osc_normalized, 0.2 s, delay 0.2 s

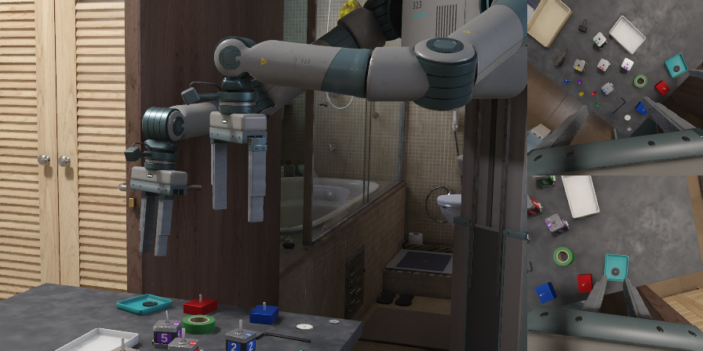R 745 -137 124, 10 4 -99, 32 -95 0, 38. L 703 166 253, 0 0 -100, 0 -100 0, 128. Camera 1285 1331 473, -47 -87 -12, -88 48 1

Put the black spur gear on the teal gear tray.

[0.000, 0.000, 0.000, 0.000, 0.000, 0.000, 0.41, 0.000, 0.000, 0.000, 0.000, 0.000, 0.000, -1.00]
